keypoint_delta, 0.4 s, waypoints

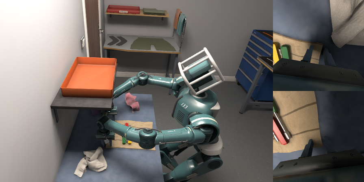R -132 1010 1081, 8 99 -7, -100 8 -1, 37. L -131 1014 867, 7 100 6, -100 7 -1, 35. Base. Camera 1028, 3 56 83, 100 -6 0

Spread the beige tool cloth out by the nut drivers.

R500506500 L500503500497501500506499500 B500500500
